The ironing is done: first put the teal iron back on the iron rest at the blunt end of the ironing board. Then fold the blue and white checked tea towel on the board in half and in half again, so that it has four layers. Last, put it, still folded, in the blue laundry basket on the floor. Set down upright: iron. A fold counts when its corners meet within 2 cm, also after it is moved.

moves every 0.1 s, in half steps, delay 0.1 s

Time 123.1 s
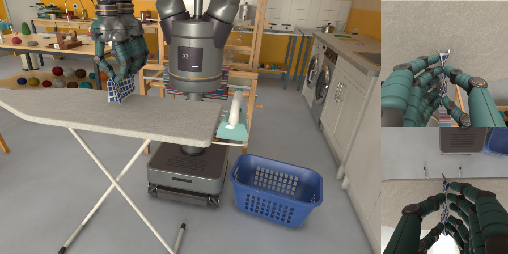C528 R430580558500600501597500476000t500490728i537528735m500518734r463528734e408400615 L420580525500600500403500524000t500513730i537472735m500484735r463472734e494424574

hold
hold
hold
hold
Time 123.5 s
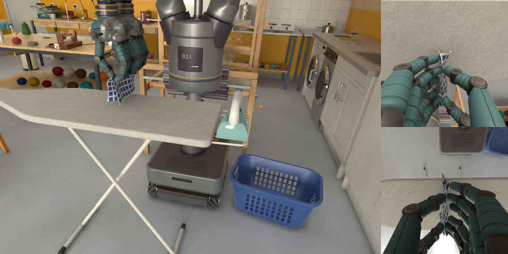C528 R430580558500600501597500476000t500490728i537528735m500518734r463528734e408400615 L420580525500600500403500524000t500513730i537472735m500484735r463472734e494424574

hold
hold
hold
hold
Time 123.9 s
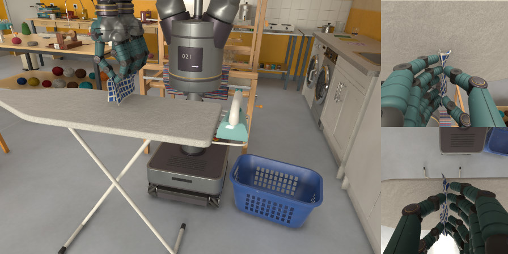C528 R430580558500600501597500476000t500490728i537528735m500518734r463528734e408400615 L420580525500600500403500524000t500513730i537472735m500484735r463472734e494424574

hold
hold
hold
hold
